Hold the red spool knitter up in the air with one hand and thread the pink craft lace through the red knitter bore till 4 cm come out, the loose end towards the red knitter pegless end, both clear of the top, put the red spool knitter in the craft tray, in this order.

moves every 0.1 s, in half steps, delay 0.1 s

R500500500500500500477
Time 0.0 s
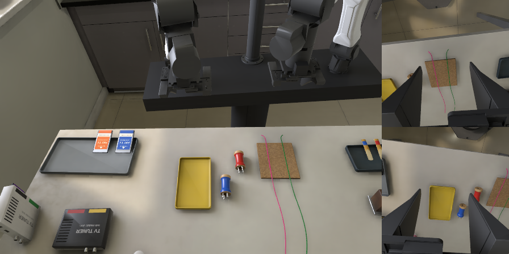C548 R489619388501600499600499500075 L561628399500600497600500498075

R513518487
R532544468500500502500
R554570445500500504500
R575594423498502504500
R586606405
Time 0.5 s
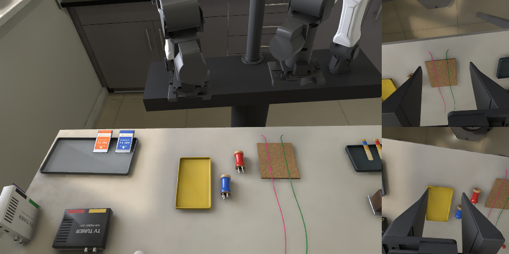C548 R495625385500600502600500503052 L561628399500600497600500498075

R591602394490506501500
R593596390
R595594392
R593598402
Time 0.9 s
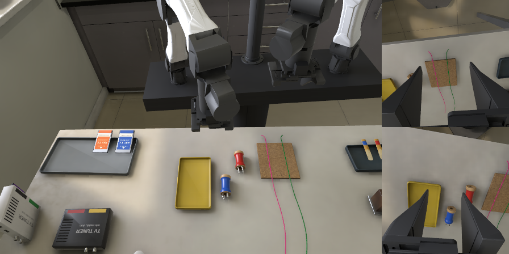C548 R508640373500600501600500503052 L561628399500600497600500498075

R590600410
R577592425496506502500
R562578444500504504500
R540558465502504506500
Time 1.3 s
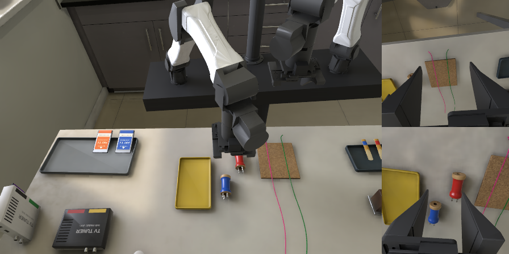C548 R519653363500600501600500503052 L561628399500600497600500498075

R523536479
hold
hold
R502514496
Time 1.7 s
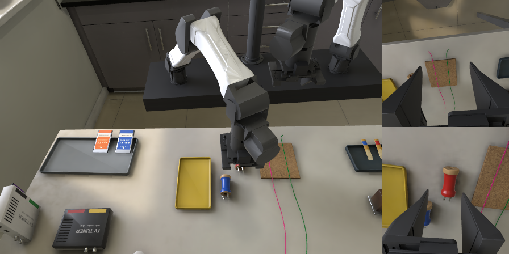C548 R522656361500600501600500502052 L561628399500600497600500498075

R508542503
R514570507500500504500
R515592511500498504500
R511604513
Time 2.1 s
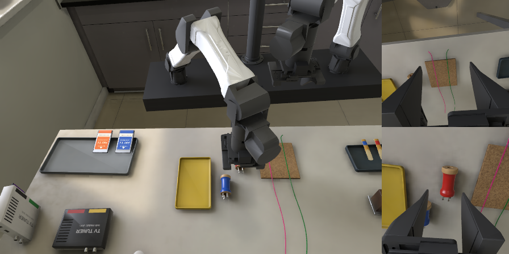C548 R523658361500600500600500502052 L561628399500600497600500498075

R508594503
R506578494
R503556490
hold
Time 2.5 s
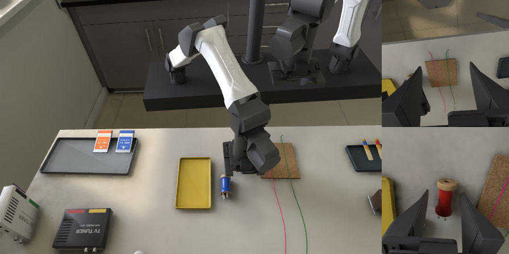C548 R525669363500600501600500504052 L561628399500600497600500498075

R500532496
hold
R498530502502502504460
R496530504502502506460
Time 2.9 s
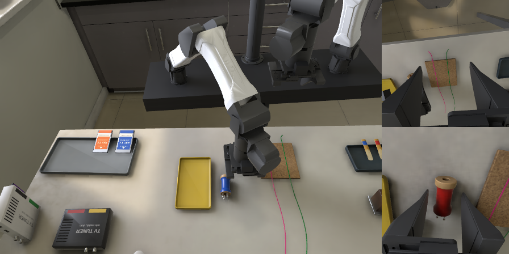C548 R525669361500600499600500504052 L561628399500600497600500498075

R496528504502502506460
R496528504502502504474
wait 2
R490486499494500502500 L500500500500500500460
R482444493482496499500 L500500500500500500460
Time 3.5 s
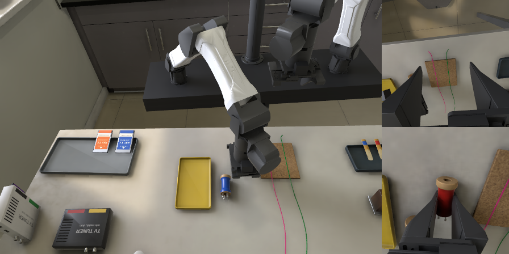C548 R525669361500600499600500504022 L561628399500600497600500498075

R475414484468492494500 L500500500500500500466
R472390474454486491500 L500502494
R473382452441482486500 L496514464494500500500
R474392436433480484500 L491530425486500499500
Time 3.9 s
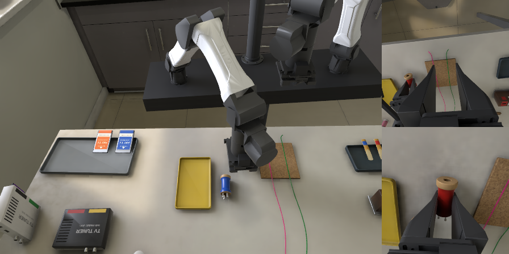C548 R522664364501600495600499505022 L561628399500600497600500498032

R472416434431478483500 L485546387480502501500
R472434438433476486500 L478558352472502502500
R476440440435476486500 L477564336468502502500
R482432437433474484500 L477562334466504502500
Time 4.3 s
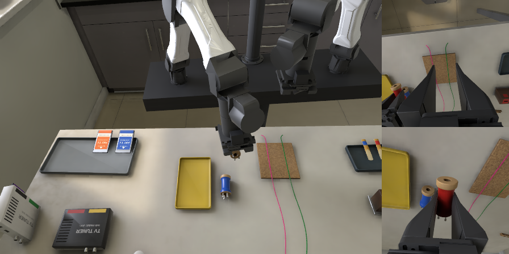C548 R517651359511594467599494516022 L560634388500600493600500499032

R488424435431474481500 L479560334466504500500
R490420435429474479500 L481560336466504500500
R492422439429472479500 L484562339468504498500
R494424441431472479500 L486564341468504498500
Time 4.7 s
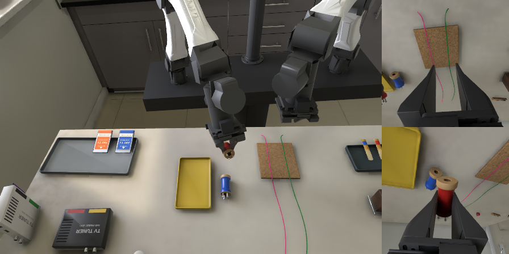C548 R513645354520582446596493526022 L556642367499598481600501499032

R494424443431472481500 L486568345468504498500
R494420445431472481500 L479572354470504498500
R493414447431472481500 L465580390478504495500
R491412451431472483500 L447584426486502493500
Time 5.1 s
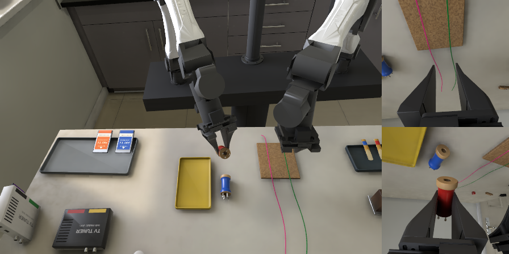C548 R510640349531565431593494536022 L554651348499595470600501499032

R493412457435474486500 L443582454490502493500
R496418464441476488500 L450572473
R504428474452480491500 L462554492
L478534501498500494500
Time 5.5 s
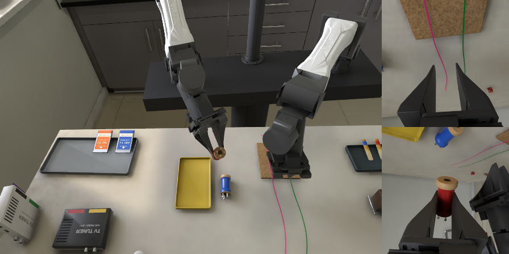C548 R507634344540546421590498544022 L546661339499593464600500497032

R509450489
hold
L506512504500494494500
L498498500494488500500
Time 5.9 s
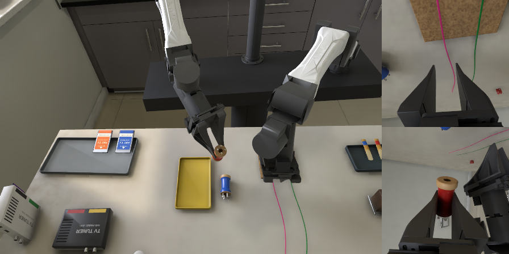C548 R508631343544539419588500548022 L543662339498593463600500496032

L490488495488482505500
L490492495488480507500
L488498495488480507500
L485510489488484507500
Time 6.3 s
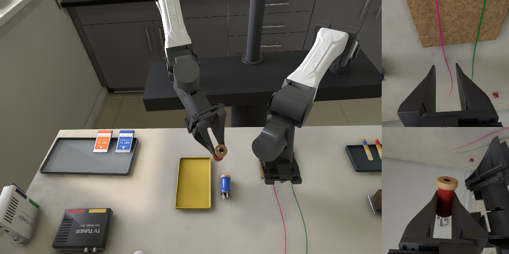C548 R508630343544539419588500548022 L545667341502594465600498502032

L485530489490488503500
L489546491492492501500
L492556497496494498500
L492558499
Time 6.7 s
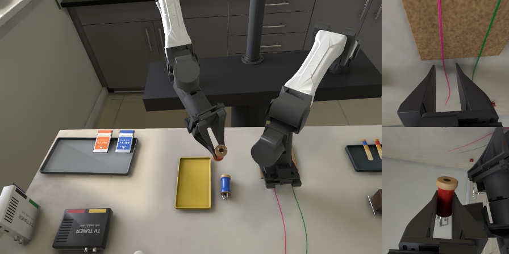C548 R508630343544539419588500548022 L545670341503593464600499506032

hold
hold
L492556497496496500468
hold
hold
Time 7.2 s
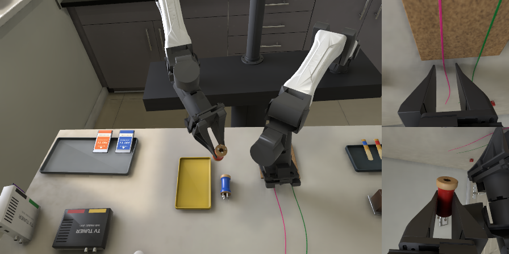C548 R508630343544539419588500548022 L543671341501593463600501506010

L518554503503494492500
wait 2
L512510499500494502500
L507466492493494510500
L507424490489492519500
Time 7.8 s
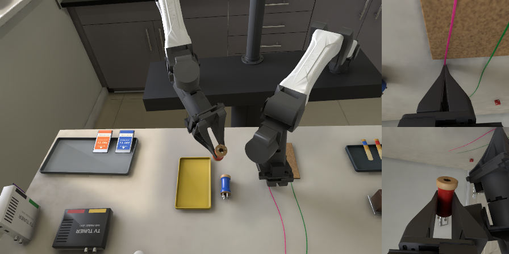C548 R508630343544539419588500548022 L541671340501592461600502506000

L505384488486490527500
L503342484482490537500
L490310473473488546500
L484298471469488552500
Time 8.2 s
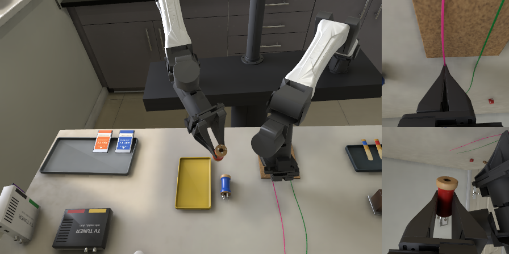C548 R508630343544539419588500548022 L544662342497592460599507508000

L483304477470490554500
L485320485475492552500
L491334489479492551500
L492338493479492549500
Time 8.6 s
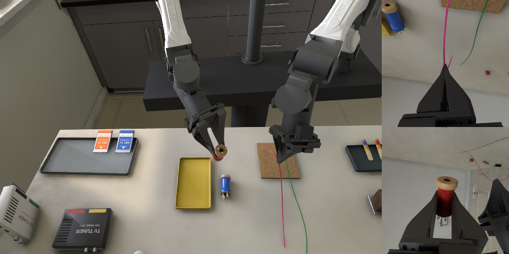C548 R508630343544539419588500548022 L543636339480583447595529510000

L494336494479492549500
L494328496479492549500
L494322496477492549500
L498318496477492549500
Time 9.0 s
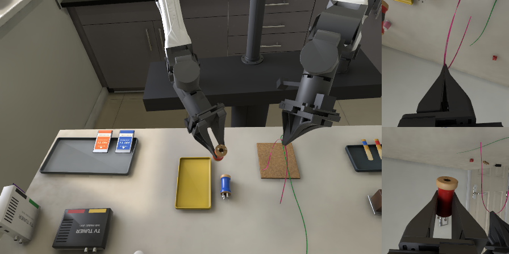C548 R508630343544539419588500548022 L543619339469574441589544510000

L498314494477492551500
L498306494475494550500
L498296494473494552500
L500286500469494552500
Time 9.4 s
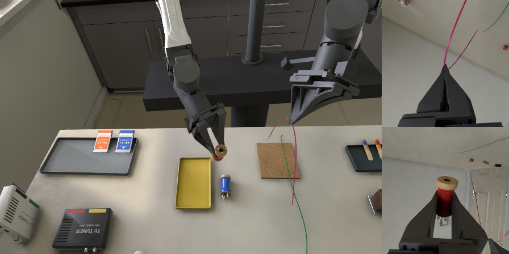C548 R508630343544539419588500548022 L544599338459563434579561509000

L501286508469496550500
L507302522471500542500
L512326533478502537500
L514366533
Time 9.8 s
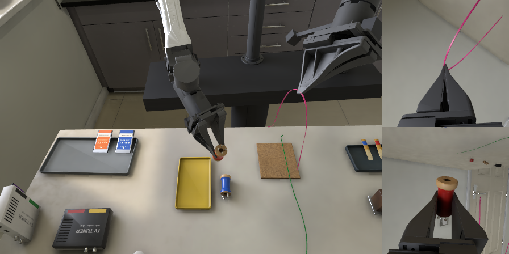C548 R508630343544539419588500548022 L544577338451547427567574503000

hold
hold
hold
hold
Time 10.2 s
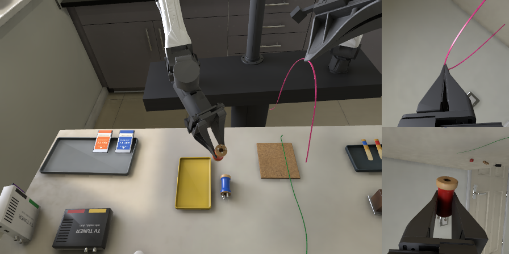C548 R508630343544539419588500548022 L544567340447540425561579499000

hold
hold
hold
hold
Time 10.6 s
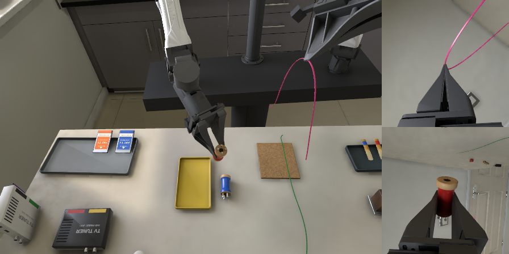C548 R508630343544539419588500548022 L544567340447540425561579499000

hold
hold
hold
hold
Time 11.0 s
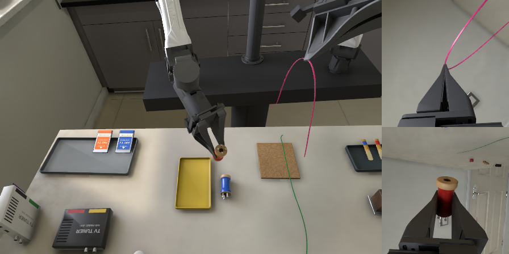C548 R508630343544539419588500548022 L544566340447540425561579499000

hold
hold
hold
hold
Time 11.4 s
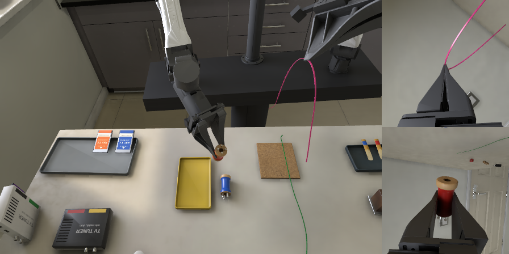C548 R508630343544539419588500548022 L544566340447540425561579499000

hold
hold
hold
hold
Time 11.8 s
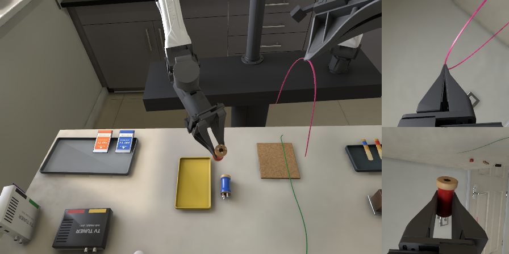C548 R508630343544539419588500548022 L544566340447540425561579499000

hold
hold
hold
hold
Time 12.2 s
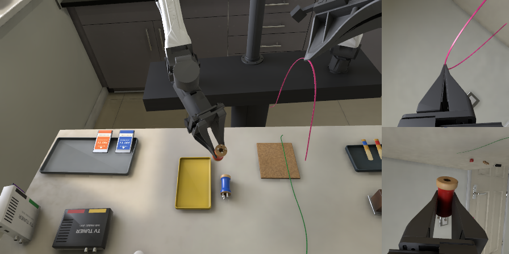C548 R508630343544539419588500548022 L544566340447540425561579499000

hold
hold
hold
hold
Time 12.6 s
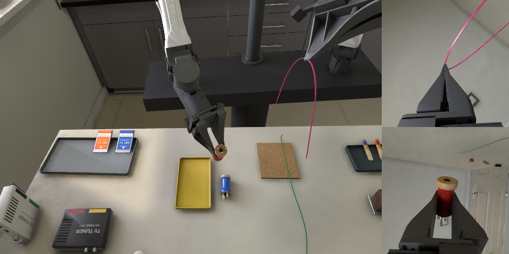C548 R508630343544539419588500548022 L544566340447540425561579499000

hold
hold
hold
hold
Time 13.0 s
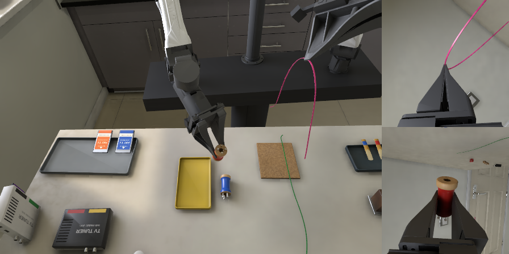C548 R508630343544539419588500548022 L544566340447540425561579499000

hold
hold
hold
hold
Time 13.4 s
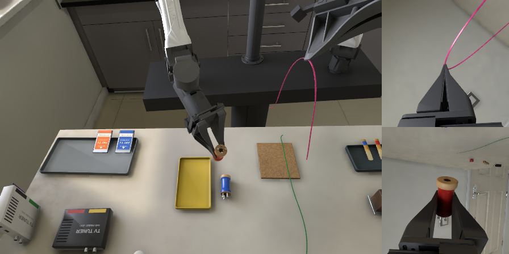C548 R508630343544539419588500548022 L544566340447540425561579499000

hold
hold
hold
hold
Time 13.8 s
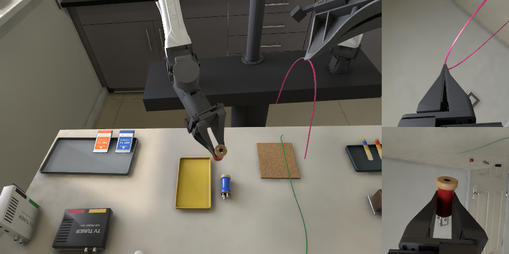C548 R508630343544539419588500548022 L544566340447540425561579499000

R529480524496488500500
R557482548500478500500
R586468566500470500500
R603456579500464500500
R607448581498462500500
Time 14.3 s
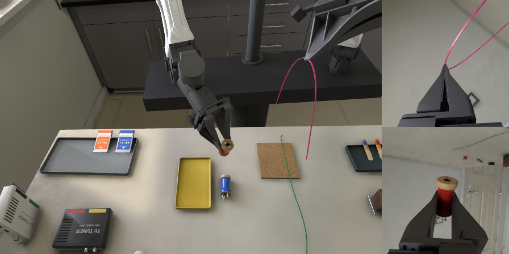C548 R515627346550537422584500554022 L544566340447540425561579499000

R599446577498464502500
R582448563496472502500
R565452548496480504500
R546454533494486502500
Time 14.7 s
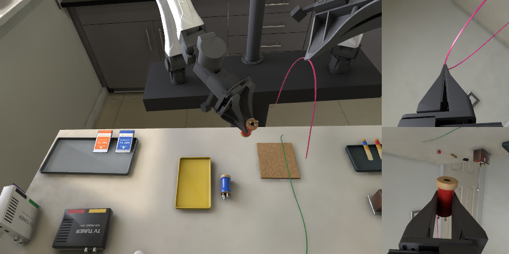C548 R531622358563538432573500568022 L544566340447540425561579499000

R531456520494490502500
R515462511
R508466505
hold
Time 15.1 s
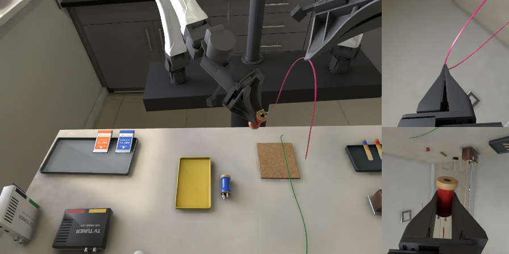C548 R535620361565538435571500571022 L544566340447540425561579499000

hold
R506480496496498504500
R510488495500498504500
R513482491
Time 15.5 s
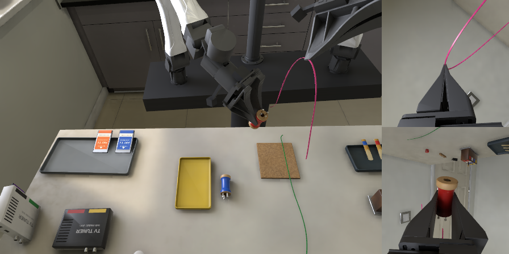C548 R535621361566539435570500571022 L544566340447540425561579499000

R515476489502500502500
R515472487504502502500
R515472487
R513472489506504502500
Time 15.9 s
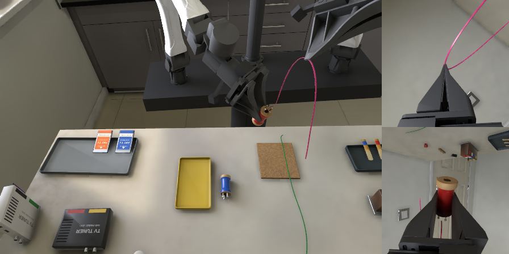C548 R537616360566538435570500572022 L544566340447540425561579499000

R513474489
R511476489508504503500
R511476489
R509478489
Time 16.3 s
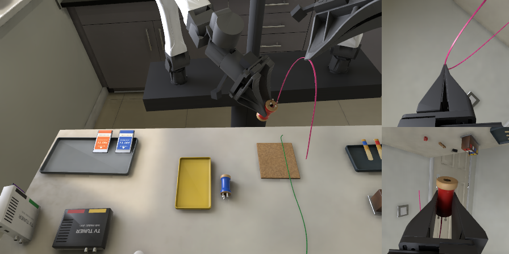C548 R539610358566537435570501572022 L544566340447540425561579499000

R509480491
R507488492
R506498496
hold
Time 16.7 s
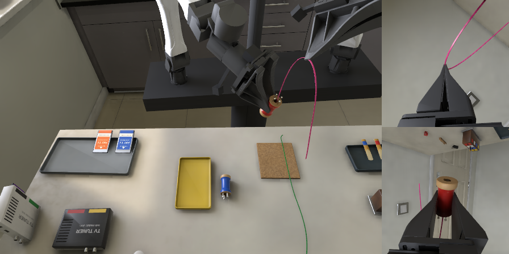C548 R540605357566537435570500572022 L544566340447540425561579499000

hold
L514478505496502506500
L518486495492502503500
L523494489490502503500
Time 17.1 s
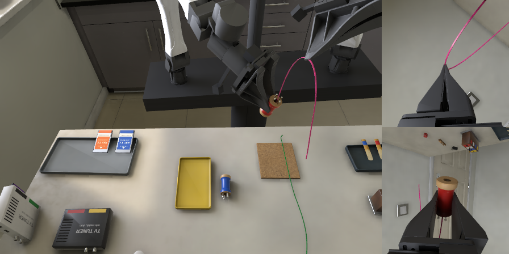C548 R540606357566539436570500572022 L544566340447540425561579499000

L527502484
L525500486
L523494487
L519490491
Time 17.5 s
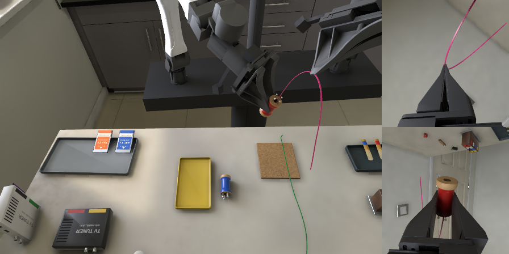C548 R540606357566539436570500572022 L548573336449542425562578501000

L514488497
L510490503
L506494506
L501498512
